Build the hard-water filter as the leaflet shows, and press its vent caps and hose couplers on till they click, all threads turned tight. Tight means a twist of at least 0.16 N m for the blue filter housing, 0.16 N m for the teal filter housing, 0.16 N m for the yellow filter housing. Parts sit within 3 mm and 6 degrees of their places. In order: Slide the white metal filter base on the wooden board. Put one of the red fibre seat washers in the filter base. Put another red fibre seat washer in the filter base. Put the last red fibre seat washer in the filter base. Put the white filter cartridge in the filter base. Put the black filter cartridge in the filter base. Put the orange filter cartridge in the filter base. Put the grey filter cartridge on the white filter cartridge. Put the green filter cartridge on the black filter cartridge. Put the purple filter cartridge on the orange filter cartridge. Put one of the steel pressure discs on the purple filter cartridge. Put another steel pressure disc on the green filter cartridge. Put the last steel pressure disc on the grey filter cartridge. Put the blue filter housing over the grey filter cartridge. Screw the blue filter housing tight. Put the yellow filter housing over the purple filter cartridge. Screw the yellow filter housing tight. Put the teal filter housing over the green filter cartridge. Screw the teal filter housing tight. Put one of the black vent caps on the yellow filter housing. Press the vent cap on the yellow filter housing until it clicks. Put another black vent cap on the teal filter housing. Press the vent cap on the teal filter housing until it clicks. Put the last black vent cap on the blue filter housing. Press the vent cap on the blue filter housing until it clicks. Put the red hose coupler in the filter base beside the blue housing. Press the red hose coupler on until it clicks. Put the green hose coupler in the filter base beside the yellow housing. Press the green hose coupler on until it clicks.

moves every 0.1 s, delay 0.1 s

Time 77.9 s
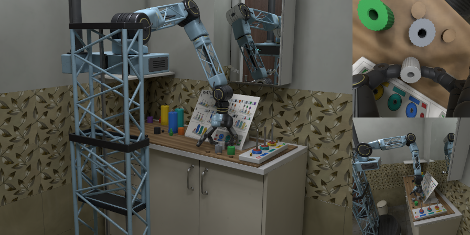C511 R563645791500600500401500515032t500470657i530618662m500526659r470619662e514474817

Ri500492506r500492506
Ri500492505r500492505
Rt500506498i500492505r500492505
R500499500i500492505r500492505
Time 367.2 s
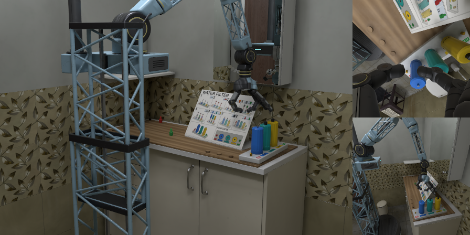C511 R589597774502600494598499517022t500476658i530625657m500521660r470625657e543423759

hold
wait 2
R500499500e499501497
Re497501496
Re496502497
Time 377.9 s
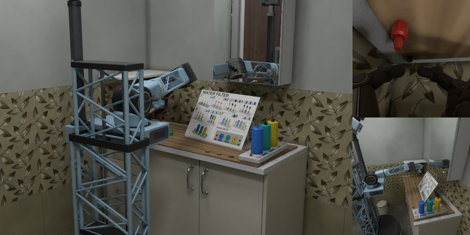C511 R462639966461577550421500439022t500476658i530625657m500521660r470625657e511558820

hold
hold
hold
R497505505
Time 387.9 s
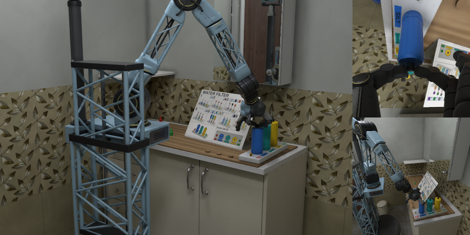C511 R601608750531577556412500548012t500480658i530594676m500515659r470595676e513462699

R500501500
Rt500499500m500501500
Rt500498500m500501500
Rt500494500i500502499m500506500r500502499
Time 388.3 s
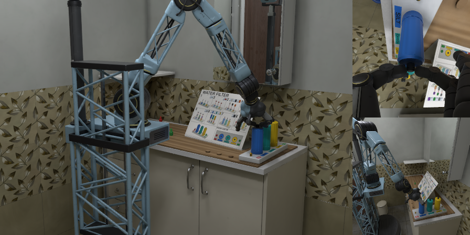C511 R601609750531577556412500548014t500479658i530594676m500517660r470595676e513462698

Rt500491500i500516492m500509500r500516492
Rt500494500i500517491m500507500r500517491
Rt500498500i500516490r500516490
Ri500512491r500510493
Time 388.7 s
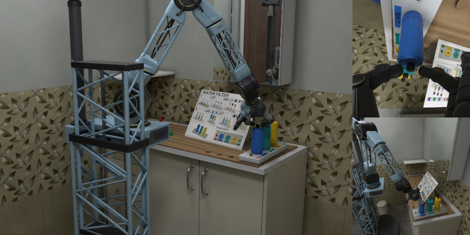C511 R601609750531577556412500548029t500472658i530609669m500525660r470609669e513462698

Ri500512490r500510492
Ri500510492r500509492
Rr500505496
Rr500503497
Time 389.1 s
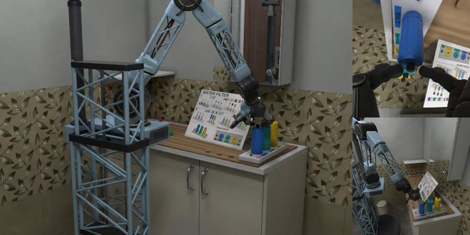C511 R601609750531577556412500548029t500472658i530623658m500525660r470618663e513462698

Ri500501499r500503497
Rr500505496
Rr500505496
hold
Rr500505496
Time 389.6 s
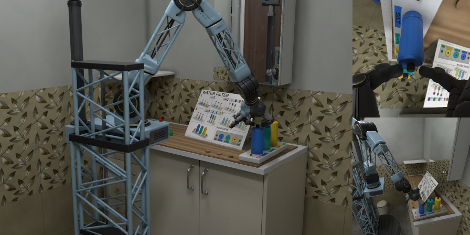C511 R601609750531577556412500548029t500472658i530625657m500525660r470620661e513462698

R501496500499500501500
R502491499497500502500
R504489498494500504500
R505489497491500505500
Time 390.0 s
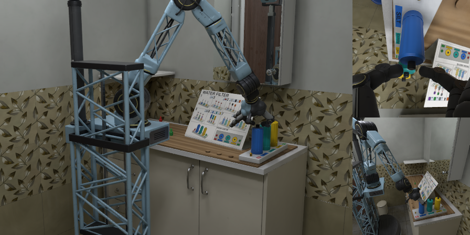C511 R602607750530578555412500548029t500473658i530625657m500525660r470623659e512461700

R507492496489500506500
R508495496488500507500
R507497496489500506500
R505500497492500504500
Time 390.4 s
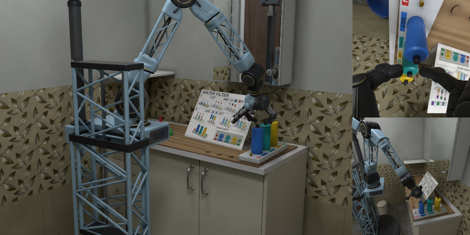C511 R604604748523587543412499548029t500473658i530625657m500525660r470623659e509459709

R503500498495500502500
hold
hold
hold
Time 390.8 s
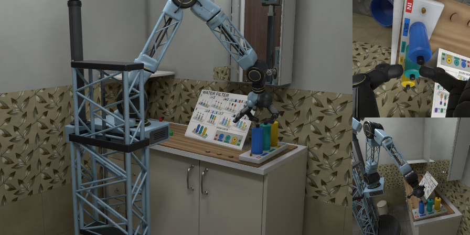C511 R606604747519591536412500548029t500473658i530625657m500525660r470623659e510460714

R499506500
R499511501
R499513501
R499512501m500500501
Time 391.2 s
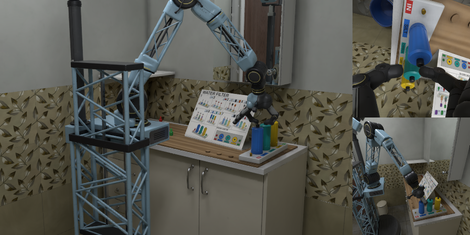C511 R605606747519591536412500548029t500473658i530625657m500525659r470623659e511460714

R499514501
R499516500m500502505e509505495
R499519499m500504507
R500521498m500505510
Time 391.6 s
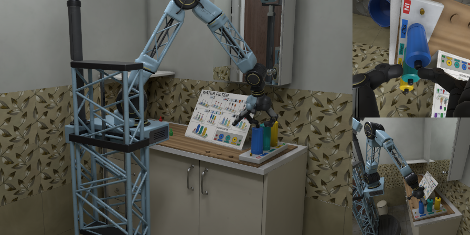C511 R605608748519591536412499548026t500473658i530625657m500522653r470623659e513461714

R500521498m500507512
Rm500509515
Rm500511517
R502518496500500498500m500513519
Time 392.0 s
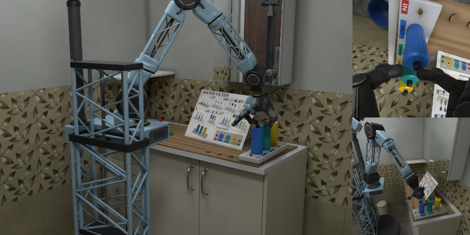C511 R604609749518592536413498548024t500473658i530625657m500520650r470623659e513461714

R503510496m500514520
R503503496
R504497497
R503494498m500513511
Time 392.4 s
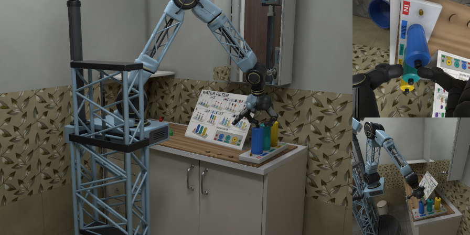C511 R605607748518592535413498549026t500473658i530625657m500522658r470623659e512461714

R502497501
R500500503
Rm500507501
Rm500505500
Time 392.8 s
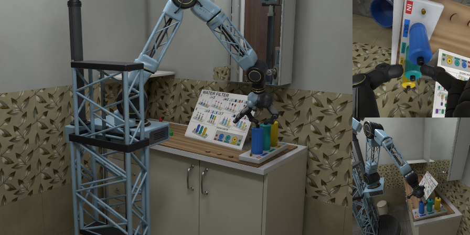C511 R606604747519591536413499549033t500473658i530625657m500529667r470623659e510460714

Rm500504499
R500501500m500499497
Rm500494494
Rm500493495
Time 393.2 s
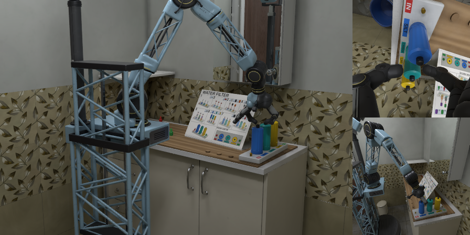C511 R605605748520591536413500549036t500473658i530625657m500532666r470623659e510460714

hold
Rt500498500m500500498
R498496503500499500500t500497500m500502499
R495492507
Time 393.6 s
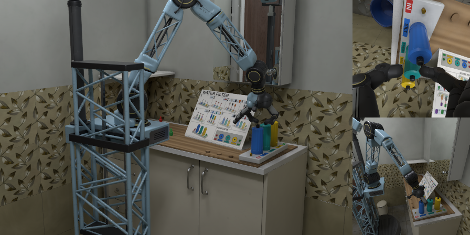C511 R605605747520591536413500549030t500472658i530625657m500526660r470623659e510460714

R487492516500498500500m500502500
R478495527500497500500
R472499536500496500500
R468501541501495499500e486494506
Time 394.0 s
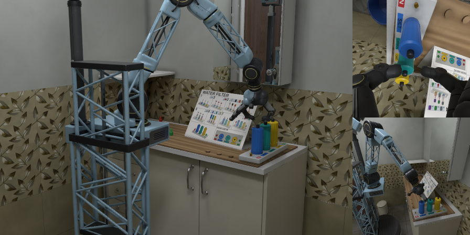C511 R600602754519591536411500546035t500470658i530625657m500528660r470623659e505458716

R466504543501495500500e488495506
R465504544500495500500e489496509
R465504545500494500500
R465504545501494500500
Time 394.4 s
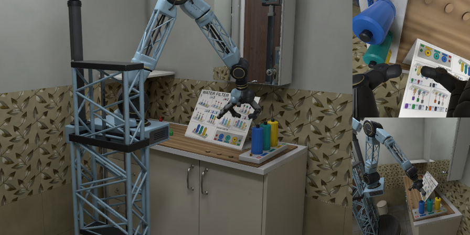C511 R586603772517591538408501540036t500470658i530625657m500529660r470623659e500456720

R466504543501495500500
R466504544501495500500
R466504544501495500500
R466504544501494500500
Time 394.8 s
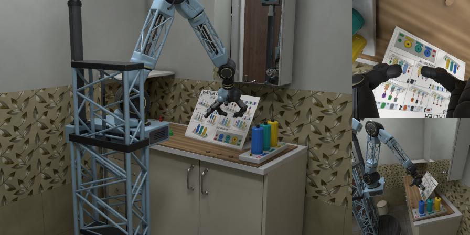C511 R572605791514591540405501533036t500470658i530625657m500529660r470623659e496455725

R466504544501494500500e497502513
R466504544501495500500e498502513
R465504544501495500500e498503516
R466504544501494500500e498503518
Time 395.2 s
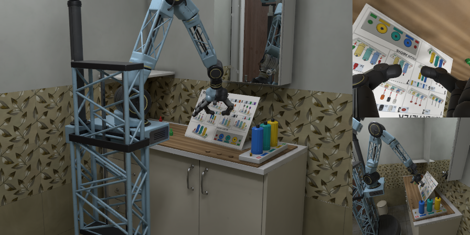C511 R557606810511590541403501525036t500470658i530625657m500529660r470623659e494455731

R465505544501494500500e498504520
R466504544501495500500e497504522
R466504544501495500500e496505523
R466504544501495500500e496506524
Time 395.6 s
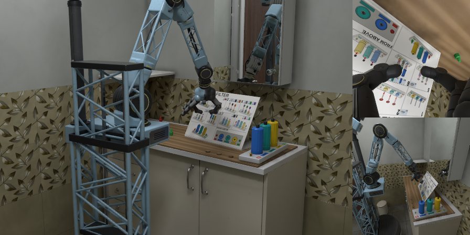C511 R542608829508590543402501518036t500470658i530625657m500529660r470623659e492457740

R466505544500495500500e495507525
R466503544501495500500e493507526
R465504544501494500500e492508527
R466504544501494500500e491508528
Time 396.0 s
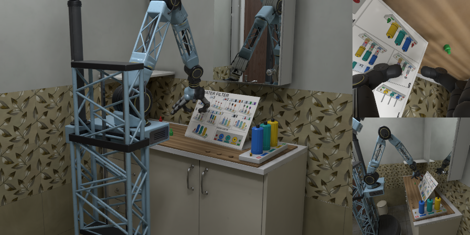C511 R528610847505590544401501510036t500470658i530625657m500529660r470623659e489459752

R467504544501495500500e490510529
R467505545501495500500e489511529
R468506546501494500500e491513530
R472508547501494500500e492515532
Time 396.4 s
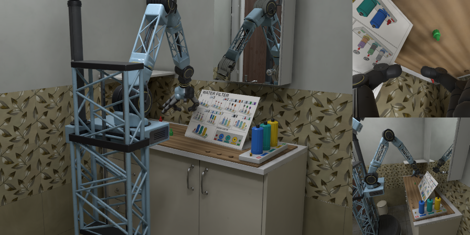C511 R513612866502590544400501502036t500470658i530625657m500529660r470623659e484463764

R475509548501494500500e490518535
R478511550501493500500e486521538
R480512551501493500500e482524539
R481513551501493500500e484526538
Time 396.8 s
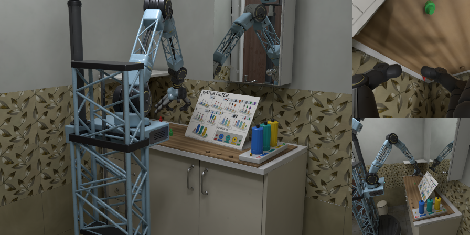C511 R502616887498589545400501493036t500470658i530625657m500529660r470623659e479471780

R481512551502493500500e490527535
R482512551502493500500e495528533
R483513550501493500500e490531534
R482513551501493501500e487533534
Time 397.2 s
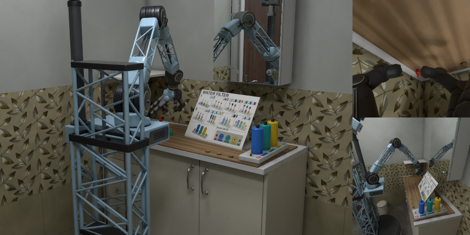C511 R494621909493589545402501483036t500470658i530625657m500529660r470623659e473483795

R481513551502493501500e490535532
R482513551502493500500e495537530
R483513550501494500500
R484513548501494500500e490542529
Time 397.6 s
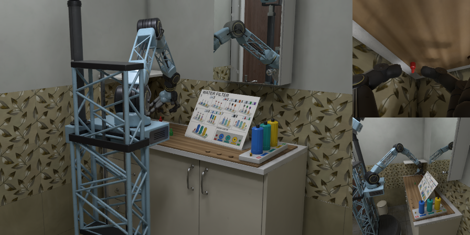C511 R485627930487589544404500472036t500470658i530625657m500529660r470623659e468498810

R486513540502495500500e489538524
R490512529502496500500
R495508516
R500503506
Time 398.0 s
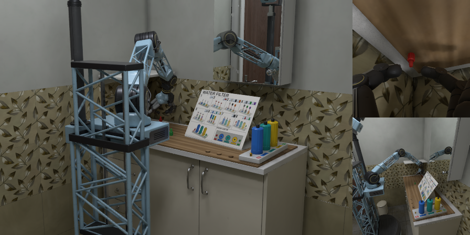C511 R479633948484589543406500465036t500470658i530625657m500529660r470623659e464515820

hold
hold
hold
hold
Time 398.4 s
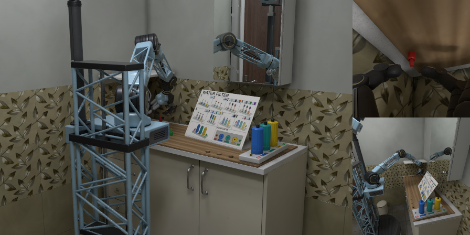C511 R479633949484588544407500464036t500470658i530625657m500529660r470623659e464516821

R497511504
R494523510
R493531513
R494529513501499499500
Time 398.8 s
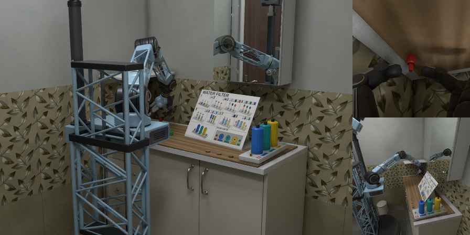C511 R477640952483588544407500464036t500470658i530625657m500529660r470623659e463520823

R496522509502499498500
R497515506502500498500
R498508502
Ri500496504
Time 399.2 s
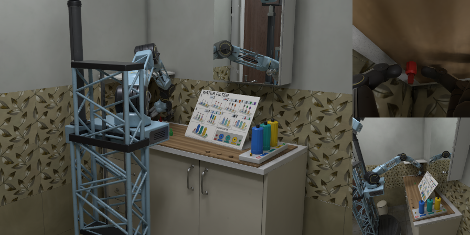C511 R476647955484588544407501464036t500470658i530629653m500529660r470623659e462529827

R498505501
R498504500502501497500i500494506
Ri500493507
R498504500
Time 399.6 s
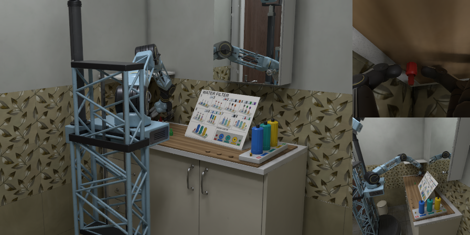C511 R476647955483588544407500463036t500469658i530629653m500529660r470623659e463530827

Rt500502500i500494506m500498500
R498507501t500505500i500496504m500495500
R497508502t500508500i500496503m500492500
Rt500511500m500490500
Rt500499500m500498499r500501499
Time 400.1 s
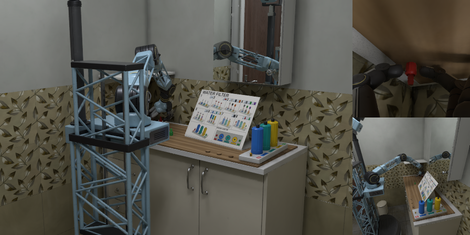C511 R476647956482588544407500463028t500473658i530629653m500524660r470623659e463531827

Rt500501499i500494506m500496498r500499501
Rt500502498i500490509m500493496r500495504
Rt500505497i500488510m500491496r500492507
Rt500506498m500492497r500491507
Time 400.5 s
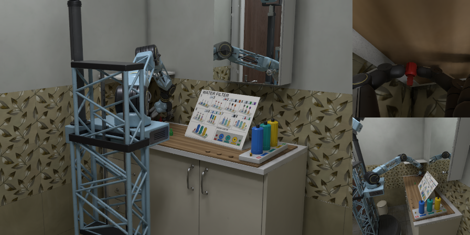C511 R475648955482588543407499463019t500476657i530628654m500519659r470621661e463531827

Ri500488511r500492506
Ri500487511r500492505
Ri500488510m500492497r500494504
Rt500506498i500490509r500494504
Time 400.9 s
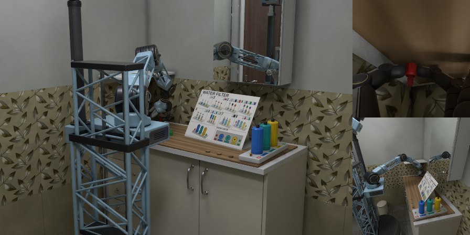C511 R475647955481588543407498463017t500478657i530626656m500518659r470610669e463531827

R499506501i500491508r500494503
R500501497i500491508r500496502
R502496491
R506489479503503496500t500505498i500491508m500491496r500496502
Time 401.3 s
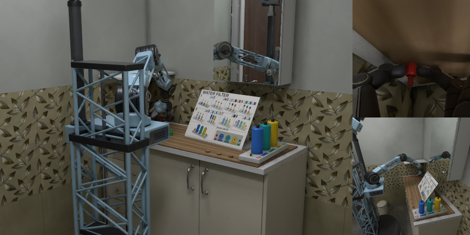C511 R475647955482588543407499463017t500478657i530626655m500518659r470602673e463530827

R511482467503503496500i500491507e503454481
R514479457502504497500i500492507r500496502e507448475
R514480450500504498500i500492506r500497501e509449472
R515485447499505499500i500492505r500497501e510454471
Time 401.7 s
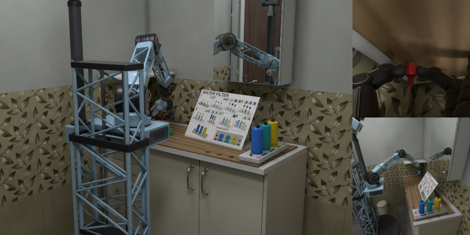C511 R479641943487587547405503468017t500478657i530616664m500518659r470599675e465513819

R515487447499505500500i500492505r500497501e511459471
R516489446499505500500i500492505
R515491446499505500500i500492505
R515492446499505501500
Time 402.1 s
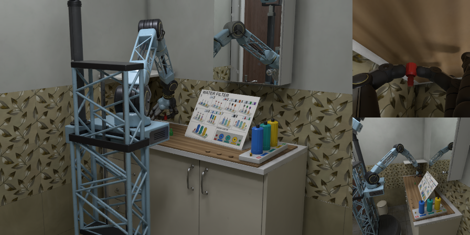C511 R486635920491588547403504475017t500478657i530607671m500518659r470595676e470495807

R516492446498505501500
R516492446498505501500
R515492446499505500500
R516493446499505500500e525477464
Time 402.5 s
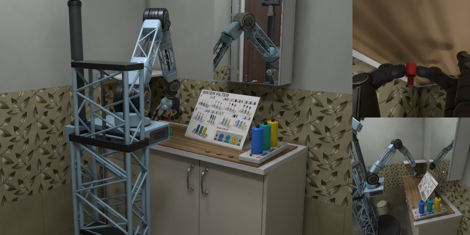C511 R492632898494588547402503482017t500478657i530601674m500518659r470595676e478482793

R517493446499505501500e526479464
R518494449499505501500e523482466
R520496452499504501500e521485468
R522499457499503501500
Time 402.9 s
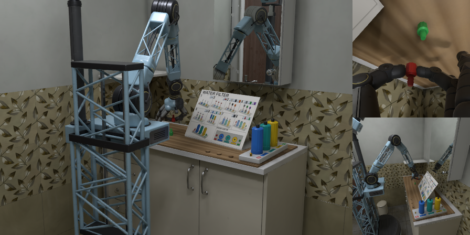C511 R499629875498588547401503490017t500478657i530601674m500518659r470595676e490473778

R523500462499503501500
R522501464499502501500e519495475
R521501466499502501500t500504498i500499500r500499500
R521501467t500502499m500495498
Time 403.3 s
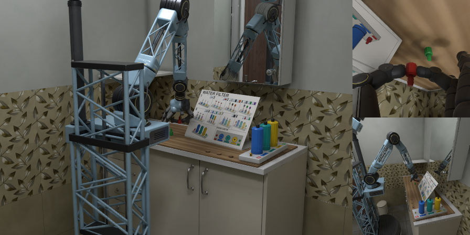C511 R509629858499588547400502494017t500478657i530601674m500518659r470595676e501470764

R523502466499502501500m500496499r500502499e523498472
R526502461499503501500r500505498e513495476
R528502457500503501500i500501499r500506497e503492479
R532502451500503501500i500502499r500505498
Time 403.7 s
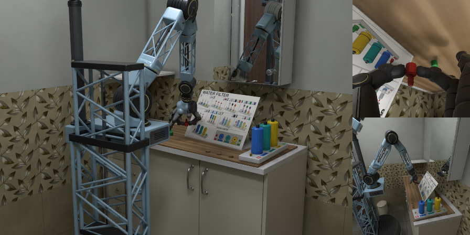C511 R518629844500589546400501497018t500478657i530599674m500519660r470596675e509468753

R536502447500503500500
R534502450500503500500
R530503454499503501500m500495498
R531502454499503501500t500502500i500501499
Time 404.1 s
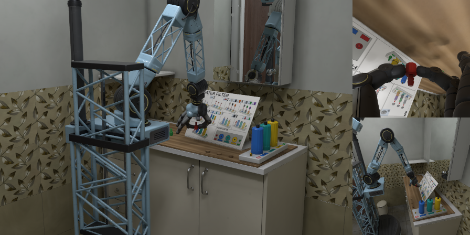C511 R532629824501589546400501501018t500478657i530602673m500519660r470602673e510465743

R531501452499503501500r500501499
R531501453499503500500
R531502454499503500500t500503499
R530502453500504501500i500499500r500499500
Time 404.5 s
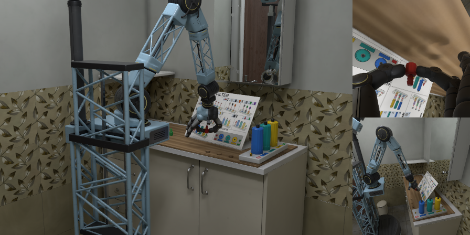C511 R545630804502589546400499505018t500477658i530602672m500518660r470602673e512464735

R529501451500504501500m500496498r500500501
R527501450499505500500i500501500e506500478
R525501450499506500500i500501500m500495498
R524502450500506500500r500500499
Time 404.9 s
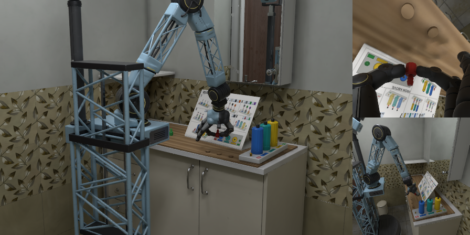C511 R558630783504589545401498511018t500477658i530602672m500518660r470603673e514463726

R522502449500506499500m500496498r500502498
R521502449500507499500r500501499
R521501449500508499500r500499500
R526502451500508499500r500499501
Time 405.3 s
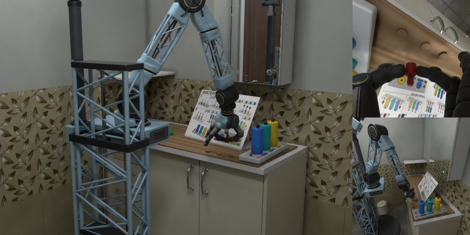C511 R567631761509589545402499521018t500477658i530603672m500518660r470603672e517464717

R532503456500507499500
R538504463500505500500
R540506471500504500500e520513489
R533509481m500495498
